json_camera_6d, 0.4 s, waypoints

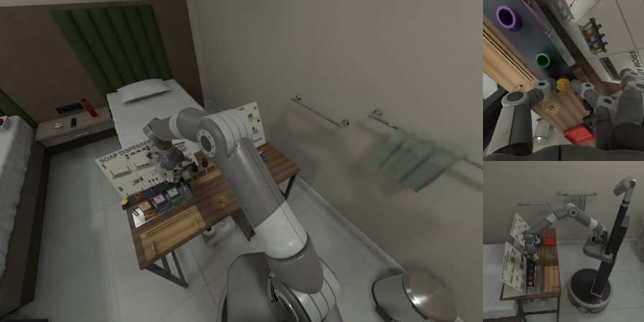R -320 72 852, -1 67 74, 8 -74 67, 23, tips 0 -25 176, 30 107 170, 0 22 178, -30 107 171. Base. Camera 822, 0 -68 -74
{"arm": {"position": [-0.320, 0.072, 0.852], "rotation": [-0.996, -0.066, 0.051, 0.083, -0.739, 0.669], "gripper": 0.023, "thumb": [0.000, -0.025, 0.176], "index": [0.030, 0.107, 0.170], "middle": [0.000, 0.022, 0.178], "ring": [-0.030, 0.107, 0.171]}, "base": [0.000, 0.000, 0.000]}

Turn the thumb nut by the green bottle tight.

{"arm": {"position": [-0.320, 0.071, 0.850], "rotation": [-0.777, 0.464, -0.425, -0.629, -0.576, 0.522], "gripper": 0.031, "thumb": [0.000, -0.028, 0.175], "index": [0.030, 0.110, 0.168], "middle": [0.000, 0.026, 0.177], "ring": [-0.030, 0.111, 0.169]}, "base": [0.000, 0.000, 0.000]}
